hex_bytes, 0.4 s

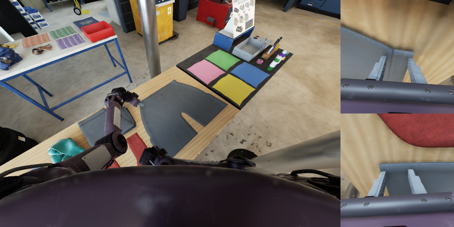R -33 697 141, 26 94 22, -66 1 75, 44. L -222 697 529, 38 87 33, -66 0 75, 44. Base. Head 0 58. Camera 1521, 0 85 53, 100 0 0

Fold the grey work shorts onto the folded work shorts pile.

8097FB81F8008008009988088058138008008009A2800800800800800
